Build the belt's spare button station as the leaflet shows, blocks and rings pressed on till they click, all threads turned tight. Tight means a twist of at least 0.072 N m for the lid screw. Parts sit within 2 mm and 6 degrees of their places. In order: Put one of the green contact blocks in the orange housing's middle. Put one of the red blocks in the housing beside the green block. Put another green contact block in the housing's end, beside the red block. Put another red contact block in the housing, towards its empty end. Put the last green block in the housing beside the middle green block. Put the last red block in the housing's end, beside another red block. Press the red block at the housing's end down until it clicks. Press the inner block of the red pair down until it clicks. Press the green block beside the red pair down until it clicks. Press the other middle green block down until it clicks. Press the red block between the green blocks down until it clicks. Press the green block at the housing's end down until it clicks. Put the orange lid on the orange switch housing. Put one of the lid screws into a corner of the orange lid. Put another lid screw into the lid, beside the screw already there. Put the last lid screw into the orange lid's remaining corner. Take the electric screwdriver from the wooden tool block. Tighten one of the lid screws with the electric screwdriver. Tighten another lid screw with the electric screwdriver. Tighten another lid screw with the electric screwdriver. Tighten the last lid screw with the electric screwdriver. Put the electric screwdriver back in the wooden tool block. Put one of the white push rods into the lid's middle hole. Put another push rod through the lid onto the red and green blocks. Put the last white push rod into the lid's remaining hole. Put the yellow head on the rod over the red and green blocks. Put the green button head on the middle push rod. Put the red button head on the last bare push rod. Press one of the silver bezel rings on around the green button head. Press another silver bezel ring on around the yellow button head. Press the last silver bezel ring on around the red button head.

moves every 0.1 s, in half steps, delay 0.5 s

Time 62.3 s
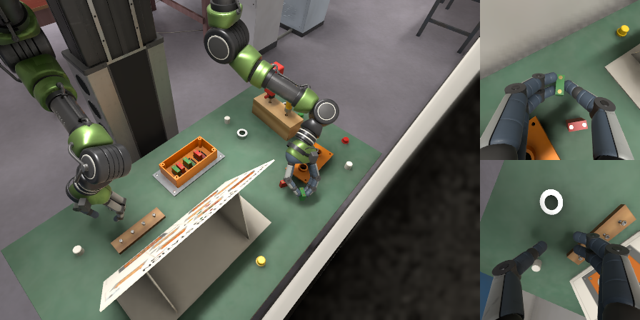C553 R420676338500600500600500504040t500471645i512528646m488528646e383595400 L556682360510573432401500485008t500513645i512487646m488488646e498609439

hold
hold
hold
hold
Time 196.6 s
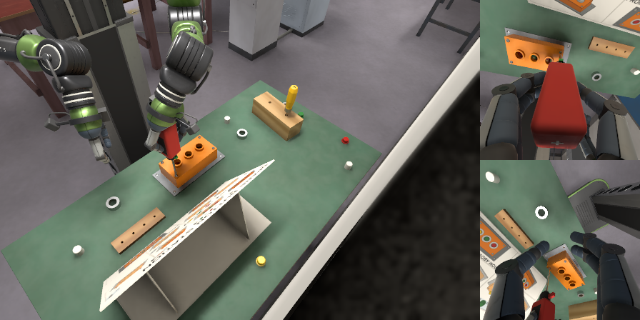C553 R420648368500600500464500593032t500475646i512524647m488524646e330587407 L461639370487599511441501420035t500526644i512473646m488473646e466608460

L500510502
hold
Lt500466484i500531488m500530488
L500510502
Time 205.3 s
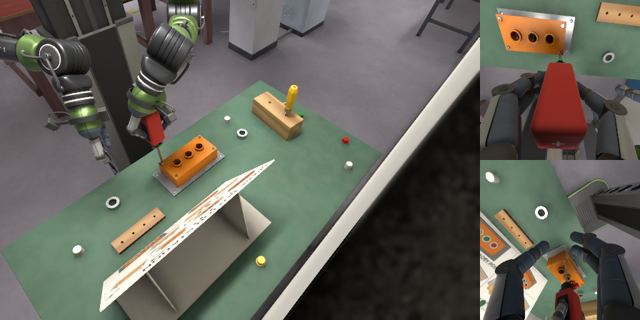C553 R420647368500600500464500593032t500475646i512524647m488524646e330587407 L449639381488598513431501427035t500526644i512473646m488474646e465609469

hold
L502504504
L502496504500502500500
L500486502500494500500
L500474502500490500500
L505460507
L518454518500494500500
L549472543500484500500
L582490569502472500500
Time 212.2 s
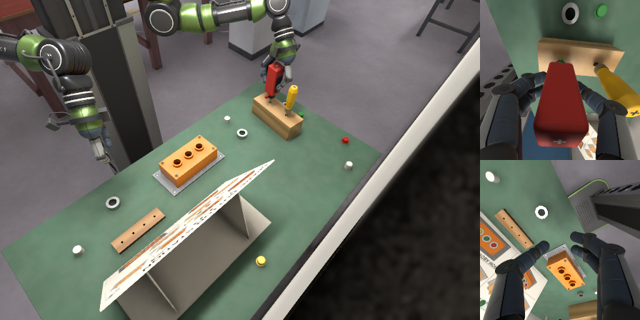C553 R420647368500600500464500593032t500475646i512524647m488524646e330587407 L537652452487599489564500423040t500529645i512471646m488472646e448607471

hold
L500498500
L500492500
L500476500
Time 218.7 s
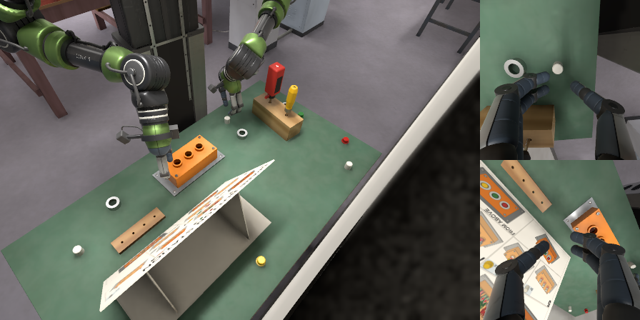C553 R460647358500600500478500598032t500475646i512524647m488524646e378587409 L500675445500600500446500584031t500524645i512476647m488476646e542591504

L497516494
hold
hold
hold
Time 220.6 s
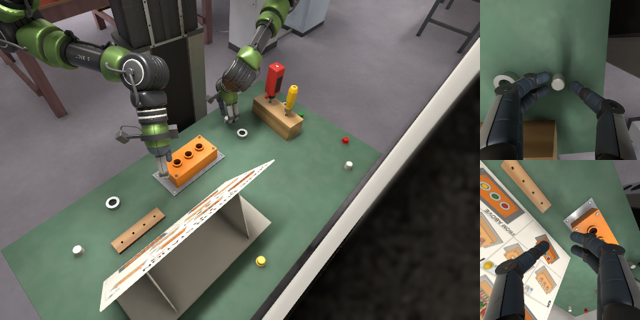C553 R460647358500600500478500598032t500475646i512524647m488524646e377587409 L498685442500600500449500586031t500524645i512476647m488476646e541595498

Lt500496499i500504499m500503499
Lt500495500i500505500m500504500
Lt500496500i500505500m500504500
Lt500497501
Lt500496500i500505500m500504500
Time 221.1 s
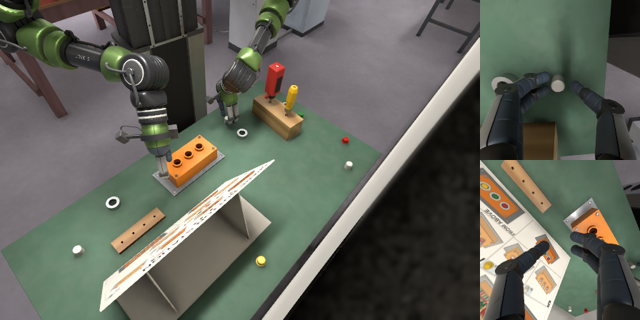C553 R460647358500600500478500598032t500475646i512524647m488524646e377587409 L498685442500600500449500586025t500521645i512479647m488479646e541595498

Lm500504500
Lt500499500
Lt500497499i500502499m500501499
Lt500496498m500502499
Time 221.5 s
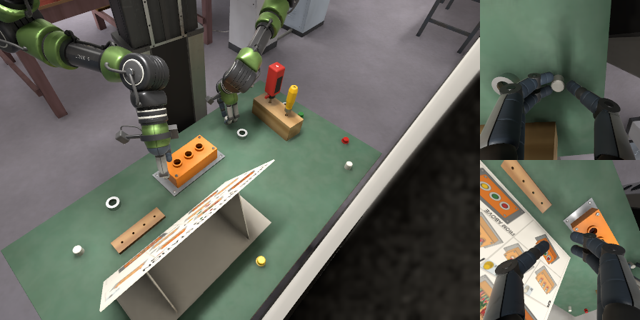C553 R460647358500600500478500598032t500475646i512524647m488524646e377587409 L498685442500600500449500586017t500517645i512483647m488483646e541595498

Lt500494498i500503499m500503499
hold
Li500504499
Lt500496499m500504499
hold
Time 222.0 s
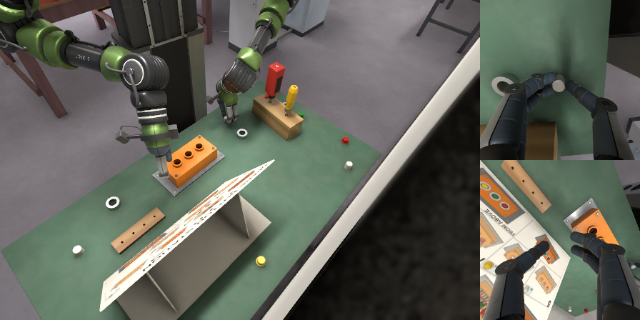C553 R460647358500600500478500598032t500475646i512524647m488524646e377587409 L498685442500600500449500586014t500516646i512486647m488484646e541595498

hold
hold
hold
hold
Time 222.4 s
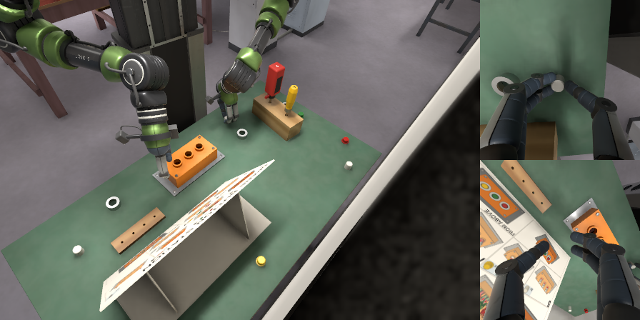C553 R460647358500600500478500598032t500475646i512524647m488524646e377587409 L498685442500600500449500586012t500515645i512486647m488484647e541595498

L502500500
hold
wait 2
R497504494500506500500 L500490500
R490510483500516502500 L500476500
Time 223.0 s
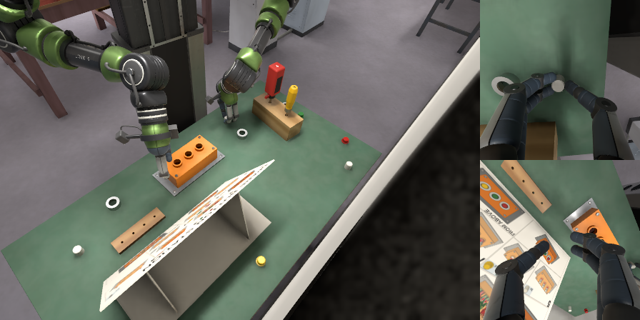C553 R460647358500600500478500598032t500475646i512524647m488524646e377587409 L498685442500600500449500586013t500515645i512486647m488484646e541595498

R474530451499542510500 L495456493500498500500
R456548418500568518500 L487444477500494500500
R441564390506592532500 L469450443500488500500
R429568373511602541500 L451460409500482498500
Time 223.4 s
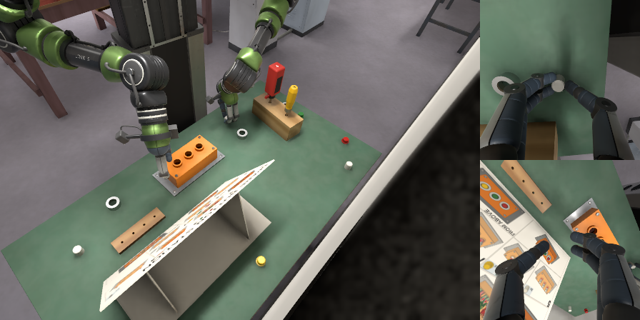C553 R460647358500600500478500598032t500475646i512524647m488524646e378587409 L498685442500600500449500586013t500515645i512486647m488484646e541594499

R417564373513606541500 L436458380500478498500
R402558380510606535500 L426448367500476498500
R384552399502608522500 L424446364500474500500
R368548416493608509500 L423452368498472500500
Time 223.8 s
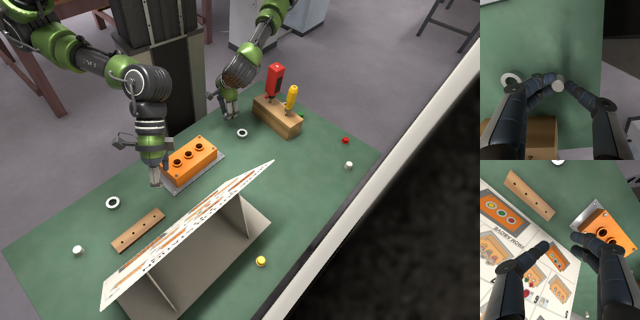C553 R455653349494600501505499600032t500475646i512524647m488524646e394595417 L497678440500600500447500585013t500515645i512486647m488484646e541595498

R354546442478606499500 L423462370498470502500
R347546463465600490500 L423472374500468502500
R355540484456586485500 L435482391500472502500
R375534498456570483500 L450492415500480502500
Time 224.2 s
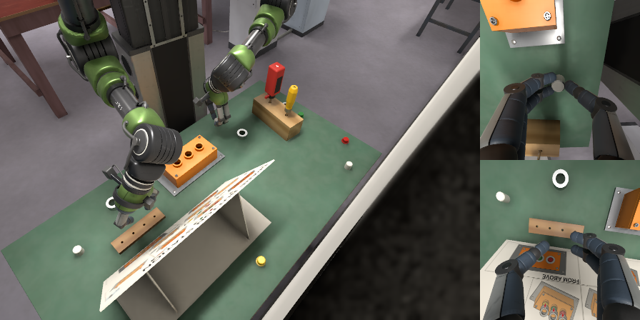C553 R440664328478596518563500578032t500475646i512524647m488524646e423606405 L487670420501600500437501577013t500515645i512486647m488484646e534604481

R422528505469542489500 L472510453
R466524506 L490522483
R496514502496504500500 L500522502
hold
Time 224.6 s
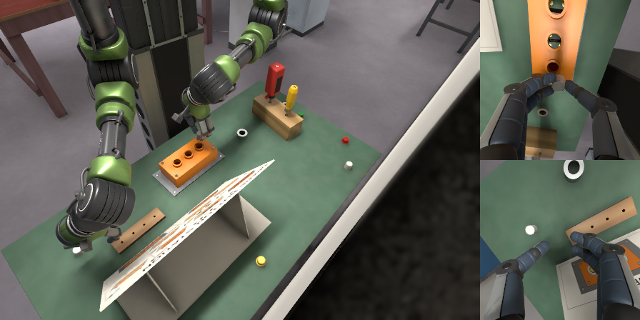C553 R416673317492599515597504526032t500475646i512524647m488524646e433608399 L473664397500600500424500565013t500515645i512486647m488484646e524608461

R502500502
hold
hold
hold
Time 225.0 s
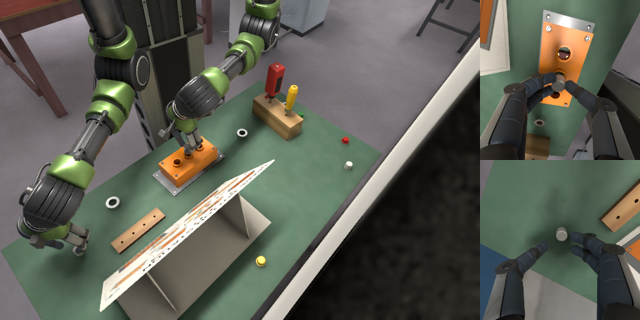C553 R403678317501600500600499501032t500475646i512524647m488524646e436607401 L468665389500600500420500560013t500515645i512486647m488484646e521609456

hold
hold
hold
R502498502 L500498504
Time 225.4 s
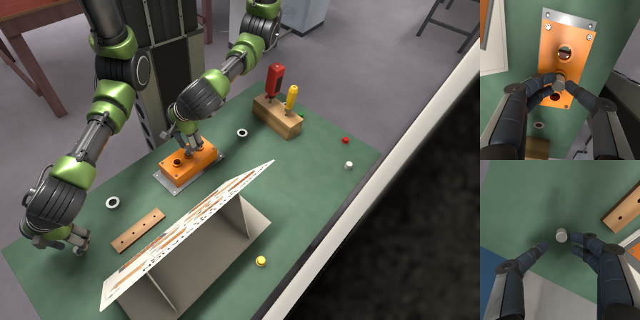C553 R404678317500600500600500502032t500475646i512524647m488524646e435607401 L469666389500600500420500560013t500515645i512486647m488484646e521609456

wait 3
R500514504 L502502504502500496500
R501528506498500502500 L502506504503500494500
R500536504 L500512504505498493500
R502536502 L500516504505498493500
R500524502 L500520504
R500512502 L502520502
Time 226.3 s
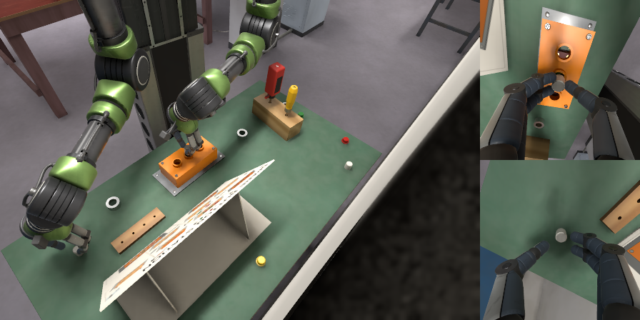C553 R404678317500600500600500502032t500475646i512524647m488524646e435607401 L469666390500600500420500560013t500515645i512486647m488484646e521609456

L502514502
L502510504
hold
Rt500504500i500495500m500496500
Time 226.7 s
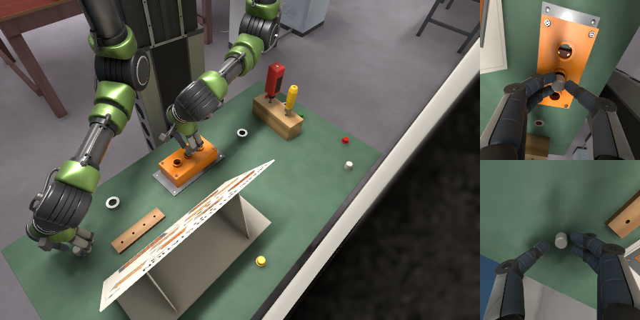C553 R404684317499600500600501502032t500475646i512524647m488524646e435608401 L469668390504600503419501559013t500515645i512486647m488484646e521609455

Rt500512500i500488500m500489500
Rt500506500i500495500m500495500
Rt500504499i500496499m500497500
Rt500503500i500496500m500497500
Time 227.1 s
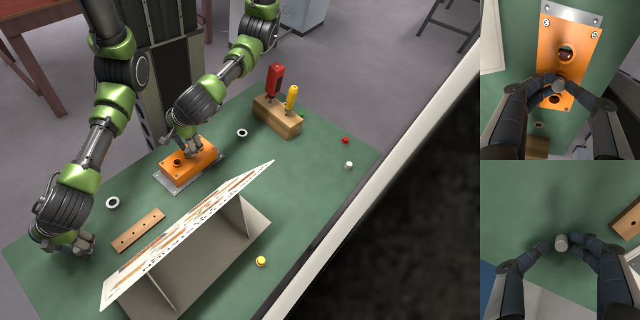C553 R404685317499600499600501502032t500475646i512524647m488524646e435608400 L469670390504600503419502559012t500515645i512486647m488485646e520609454

Rt500503500i500497500m500499500
Rt500505499i500496499m500497499
Rt500503498
Rt500504498i500496498m500497499
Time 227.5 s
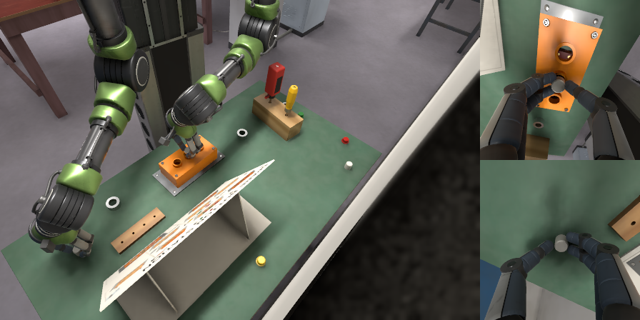C553 R404685317499600499600501502018t500482645i512517647m488518646e435608400 L469670390504600503419502559012t500515645i512486647m488485646e520609454

Ri500496499
hold
hold
hold
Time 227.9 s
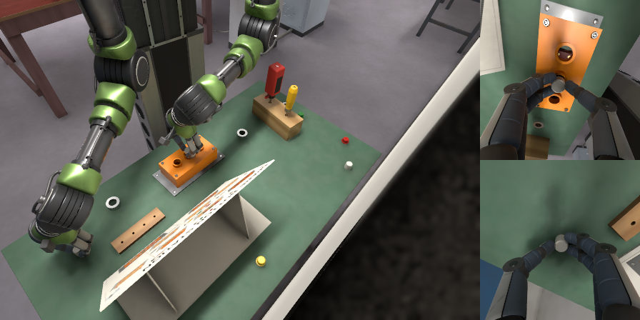C553 R404685317499600499600501502014t500485645i512515647m488516646e435608400 L469670390504600503419502559012t500515645i512486647m488485646e520609454

hold
hold
hold
L505498506
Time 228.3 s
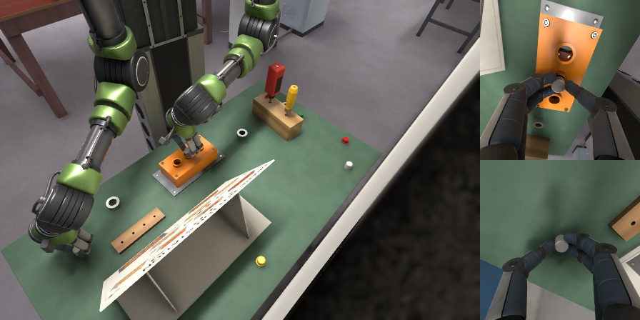C553 R404685317499600499600501502013t500485645i512514647m488516646e435608400 L469670390504600503419502559012t500515645i512486647m488485646e520609454

L505490506
L503484506
L502482504
L500486502
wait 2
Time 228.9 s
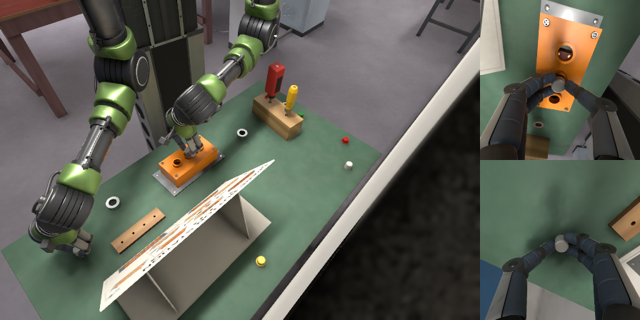C553 R404685317499600499600501502013t500485645i512514647m488516646e435608400 L469670390504600503419502559012t500515645i512486647m488485646e520609454

hold
hold
hold
Lt500496499i500505498
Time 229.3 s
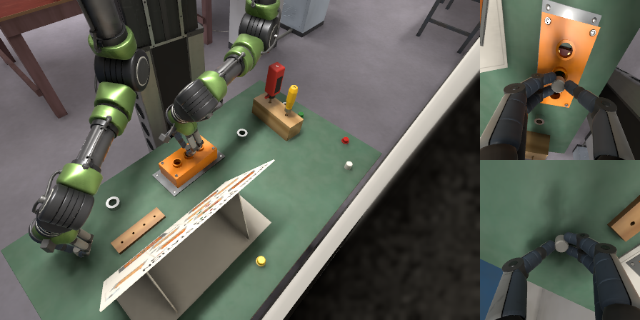C553 R404685317499600499600501502013t500485645i512514647m488516646e435608400 L469667390504600503419502559012t500515645i512486647m488485646e521609455

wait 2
L500502502496500502500
L500504504491500505500
L500506504481502510500
L503508506475502513500
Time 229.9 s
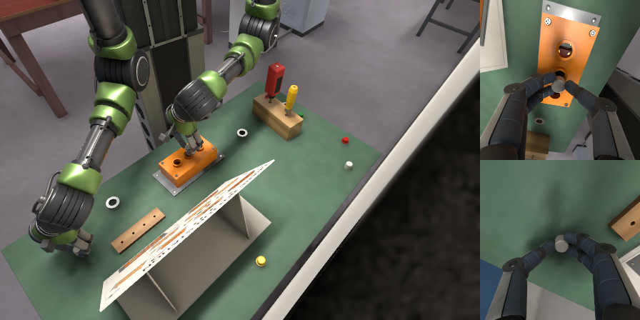C553 R404685317499600499600501502013t500485645i512514647m488516646e435608400 L469667390504600503419502559012t500515646i512486647m488485646e521609455

L502508504477502513500
L502506504483500510500
L500504502
L498502502494500503500
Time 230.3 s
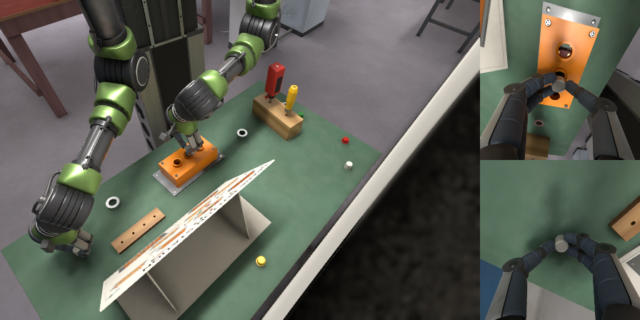C553 R404685317499600499600501502013t500485645i512514647m488516646e435608400 L469668390501600496420503559012t500515646i512486646m488485646e522609457

hold
hold
hold
hold
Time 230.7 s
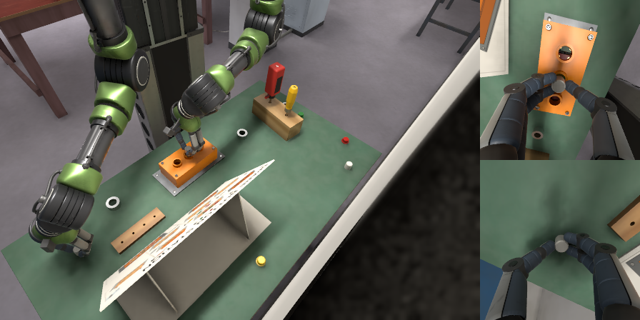C553 R404685318499600499600501502013t500485645i512514647m488516646e435608400 L469669390495599487420504559012t500515646i512486646m488485646e525608463

hold
L500504502
L500508502
L500510500
L500510502
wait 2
